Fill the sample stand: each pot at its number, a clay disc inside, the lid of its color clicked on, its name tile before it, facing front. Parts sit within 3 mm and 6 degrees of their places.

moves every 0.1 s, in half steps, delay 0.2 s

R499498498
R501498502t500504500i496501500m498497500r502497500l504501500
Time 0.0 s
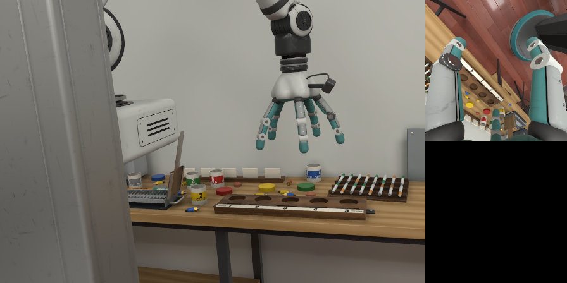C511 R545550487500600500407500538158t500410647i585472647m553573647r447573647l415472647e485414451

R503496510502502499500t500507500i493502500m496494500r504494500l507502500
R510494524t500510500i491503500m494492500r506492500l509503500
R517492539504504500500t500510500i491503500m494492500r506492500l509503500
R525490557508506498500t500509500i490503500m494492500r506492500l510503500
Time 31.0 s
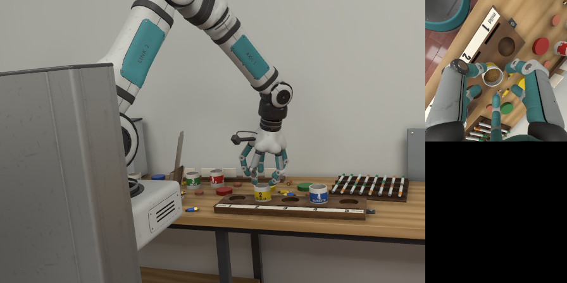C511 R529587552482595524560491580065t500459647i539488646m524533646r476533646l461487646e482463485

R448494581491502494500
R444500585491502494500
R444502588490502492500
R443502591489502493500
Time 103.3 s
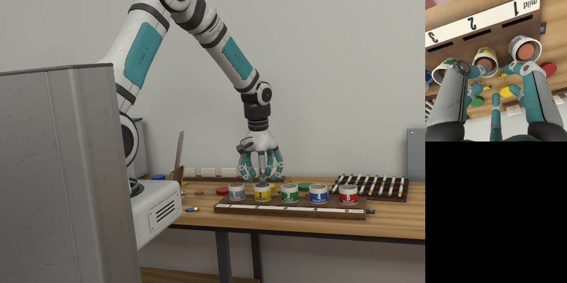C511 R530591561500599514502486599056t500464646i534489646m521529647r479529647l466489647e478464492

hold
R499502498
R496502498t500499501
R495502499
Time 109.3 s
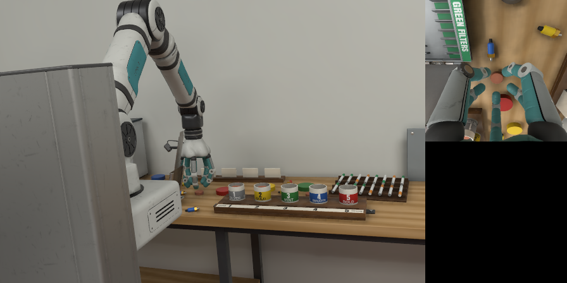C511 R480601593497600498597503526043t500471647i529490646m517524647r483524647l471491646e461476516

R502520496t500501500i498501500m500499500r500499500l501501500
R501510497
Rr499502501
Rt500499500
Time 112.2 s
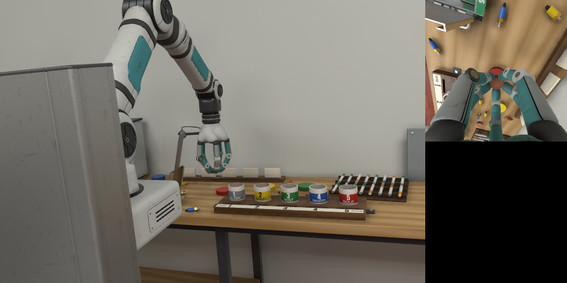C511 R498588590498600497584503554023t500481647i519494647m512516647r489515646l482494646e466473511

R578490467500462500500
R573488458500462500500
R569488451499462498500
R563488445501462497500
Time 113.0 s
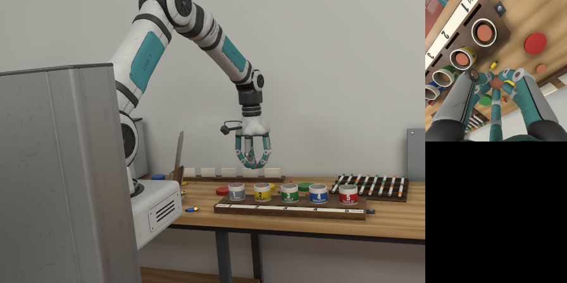C511 R529584572500600497542503591023t500481647i519494647m512516647r489515646l482494646e478471502

R551494422499462498500
R551500422499464498500
R549508423500468500500
R540518438500474500500
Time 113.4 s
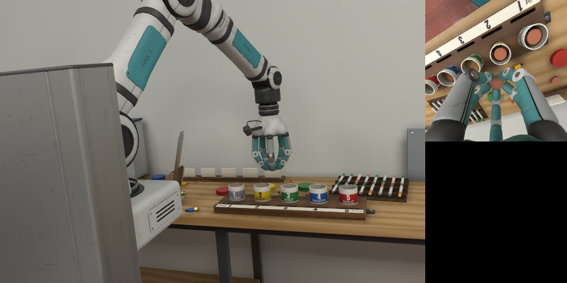C511 R540582556501600497515503599023t500481647i519494647m512516647r489515646l482494646e481467494

R528528457500480500500
R514528477499488498500
R504522491499494498500
R498512497
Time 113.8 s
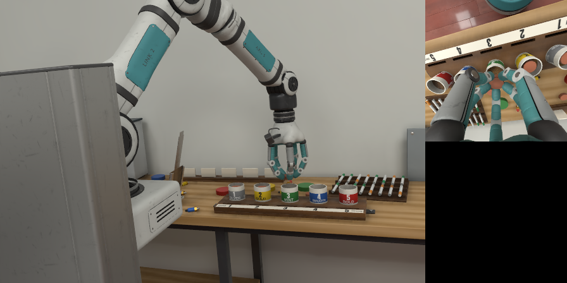C511 R548587545501600498497502600023t500481647i519494647m512516647r489515646l482494646e485467490

R499506498i487505493m492488493l511503494
hold
hold
hold
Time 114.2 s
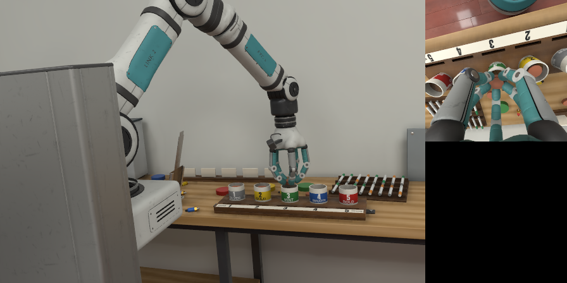C511 R548590544501600497496503600023t500481647i519494647m512516647r489515646l482494646e486468490

hold
hold
R497498499
hold
R497498499
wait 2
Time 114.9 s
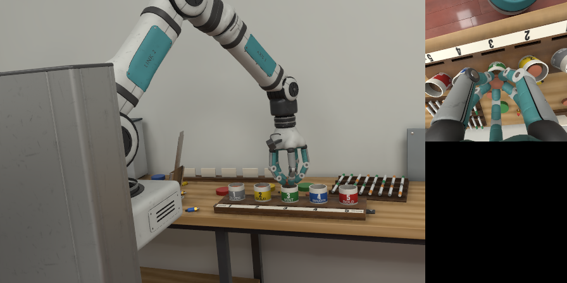C511 R548590544501600497496503600023t500481647i519494647m512516647r489515646l482494646e486468491

R499502498
R498506497
R498508497501498502500
R499506498
hold
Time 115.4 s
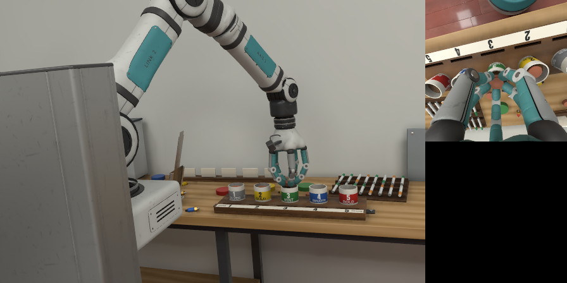C511 R548591544501600497495503600023t500481647i519494647m512516647r489515646l482494646e486468491

Rt500507497i490504495m494491495r507492495l508503496
Rt500503499i496501499m498497499r502497499l503501499
Rt500499500i501500500m500501500r499500500l499500500
hold
Ri501500499m500500499r500501499
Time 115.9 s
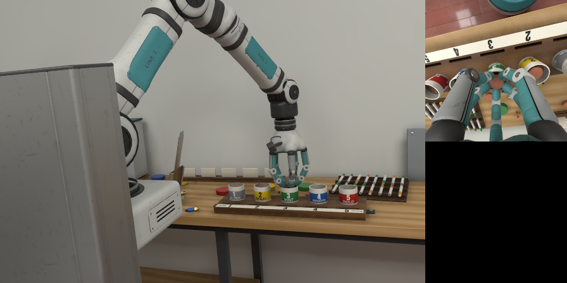C511 R548592544501600498495502600024t500480647i520494647m512517647r489516647l482494646e487469491

Rt500499499m501500499r500501499l499500499
Rt500497500i503499500m502502500r499503500l497499500
Rt500493500i505498500m504505500r496505500l494498500
hold
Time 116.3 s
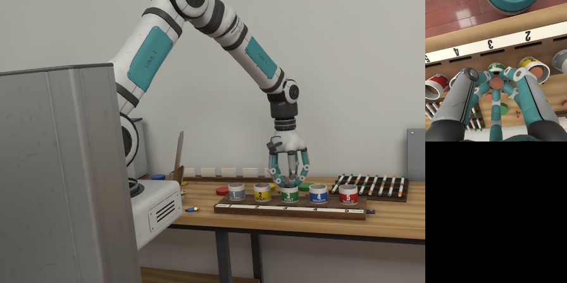C511 R548592544501600498495502600027t500479647i522493647m513518647r488517647l481494646e486469491

Rt500497499
hold
R501492497t500497500i503499500m504505500r497504500l496498500
R501486497t500495500i504498500m505507500r496505500l495498500
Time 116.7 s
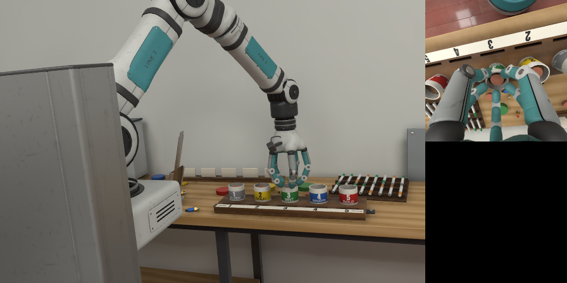C511 R548592544501600498495502600038t500473647i526492647m516522646r485521646l475492646e486469491

R499486498i504499500m503504500r497504500
R499490498m501501500r499502500
Rm499499500
R499498498
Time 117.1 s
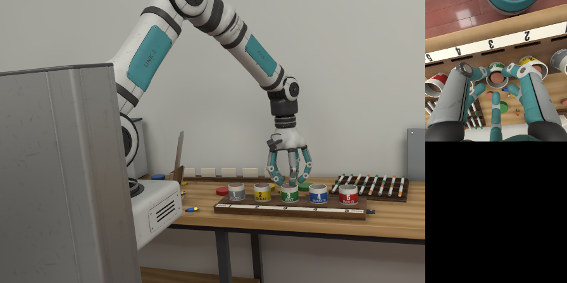C511 R548590544501600498495502600049t500469646i529490647m520527646r481526646l471490646e486468490

hold
hold
R504498502500504500500t500499500i501499500m501500500r499501500l499500500
R510496508502508499500
R519494519502516499500
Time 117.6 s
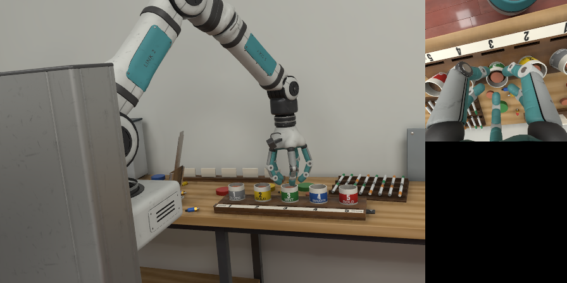C511 R548589544501600498495502600049t500468646i531490647m519526646r481526646l470490646e486468490

R526492527503522501500
R531494532503528501500
R534498533504532500500
R531502532504534500500
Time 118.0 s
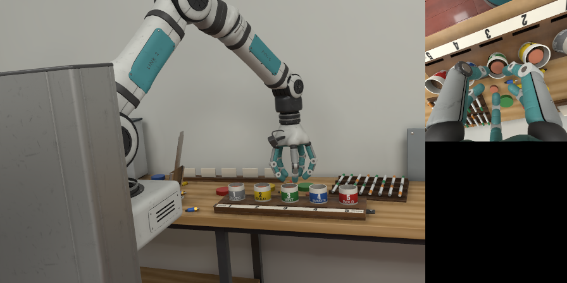C511 R553589549500600499508501600050t500467646i531490647m520526646r480527646l469490646e488470492

R530508531504534500500
R528516530503534498500
R525526525503532498500
R518532517503528501500
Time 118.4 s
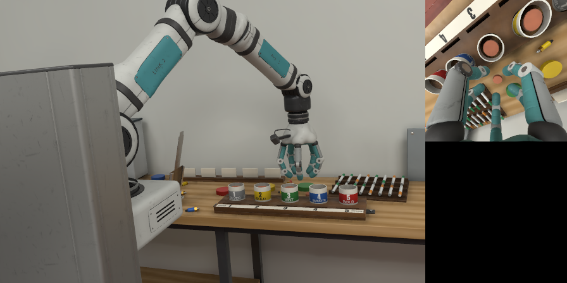C511 R560590557500600501533499594051t500467646i531490647m520526646r480527646l469490646e493476496

R511534510503524501500
R505528504502518499500
R501518502502510499500
R500508500502506499500
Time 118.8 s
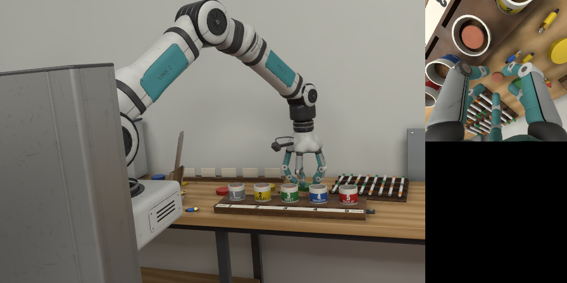C511 R563597561501600502552498586051t500467646i531490647m520526646r480527646l469490646e497483500

R499502498
hold
hold
R503504501t500501500i498501500m499499500r501499500l501500500
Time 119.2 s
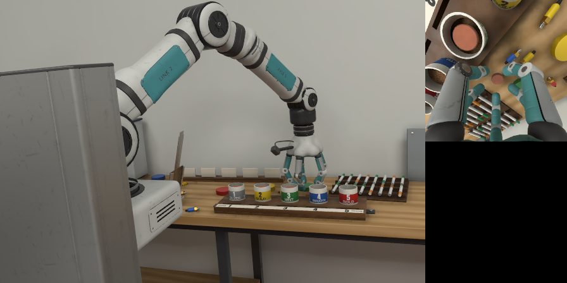C511 R564599561501600503555497583051t500467646i531490647m520526646r480527646l469490646e497484500

R509512504t500504500i495502500m497497500r503496500l504501500
R512524504
R512532504t500501500i498501499m499499500r501499500l501500500
R507530503t500504499i493502497m496495498r503495498l506502498
R502522499t500501500i499500500m500499500r501499500l501500500
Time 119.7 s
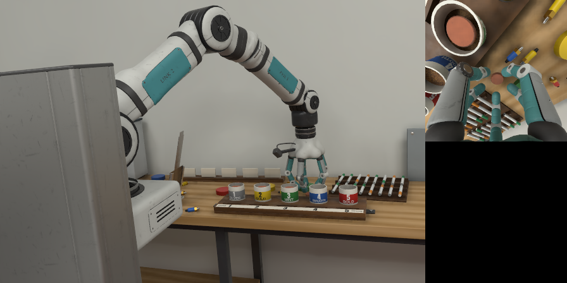C511 R565602562501600503555497583044t500470646i528491647m518524646r482524647l472491646e499487502

Ri498501500m499499500r501498500l502501500
R499502498t500504499i495502498m497495498r504495498l505502498
Rt500501501i500500501m499499501r501499501l501500501
Rt500505501i498501501m498497501r502497501l503501501
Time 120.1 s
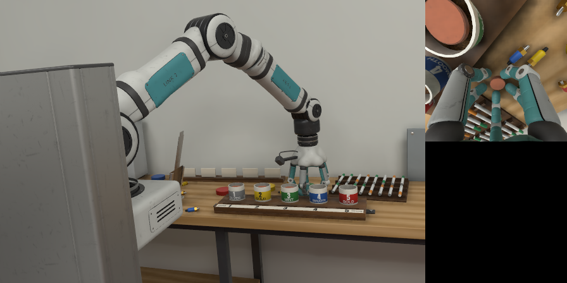C511 R566607562501600503555497583040t500472646i525492646m516522646r484522646l474491646e501490503

Rt500506501i496501501m497496501r503496501l505502501
Rt500510500i491503500m494493500r503496500l509503500
Rt500505500i495501500m497496500r503496500l505502500
Rt500501500i499500500m500499500r501499500l501500500
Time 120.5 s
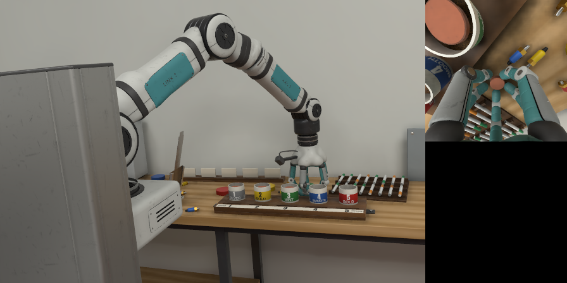C511 R566607562501600503555497583031t500477647i522493647m514519647r486519647l478493647e501491503

Rt500503498i495501497m497495497r504495497l505502497
Rt500507496i490503494m493491494r507491494l510503494
Rt500510495i487504493m492489493r508489493l513504493
Rt500509495
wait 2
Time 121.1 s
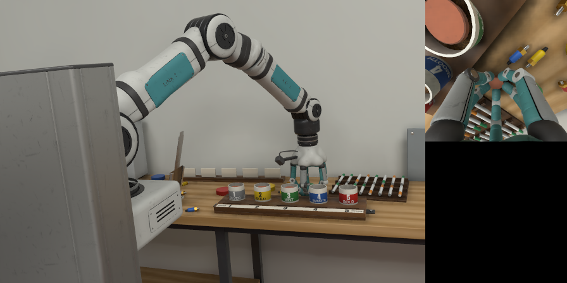C511 R566607562501600503555497583023t500481646i518494646m512516646r488516646l482494646e501491503

R499494498
R499484498
R499468498502496499500
R498452497502490499500
R498440489500480500500
R499434482498470501500
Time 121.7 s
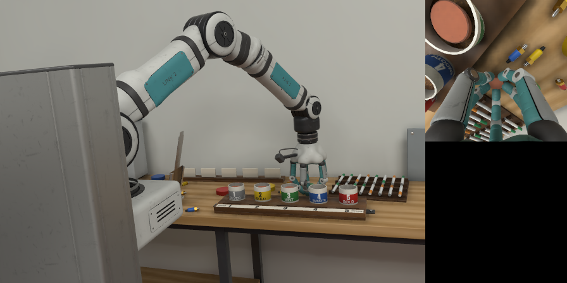C511 R566604562501600503554496584023t500481646i518494646m512516646r488516646l482494646e500489502

R499436472498466501500
R499446463500466500500
R499462452500466500500
R499478440500466500500
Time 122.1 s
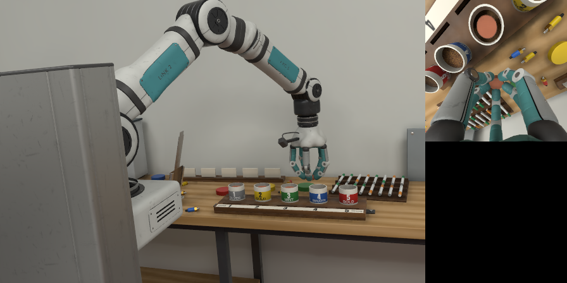C511 R566591559501600503536497593023t500481646i518494646m512516646r488516646l482494646e497482498

R500490434500466500500
R499500433498468501500
R500508442498474501500
R499514456500480500500
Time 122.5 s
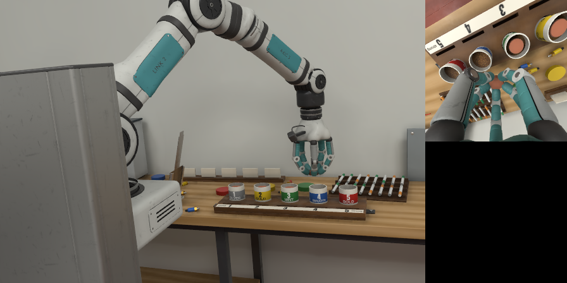C511 R566586547500600504511496599023t500481646i518494646m512516646r488516646l482494646e495474491

R498516473500488500500
R499514487
R500508496
R497504499499500498500
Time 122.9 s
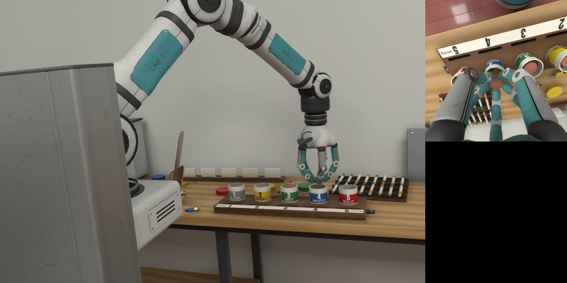C511 R566589537499600504496496600023t500481646i518494646m512516646r488516646l482494646e495472487

hold
hold
hold
R499500498
